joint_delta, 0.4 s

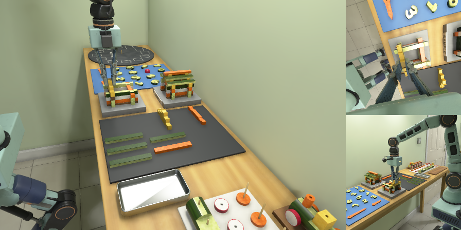R joints -7 9 18 109 -3 63 -65, 408 164 111, 0 -1 -100, 100 2 0, 14. Torso joints 255. Base. Camera 342 -629 448, 32 79 -53, 94 -35 5

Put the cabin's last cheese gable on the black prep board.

R501495500494502510499497 B500500500
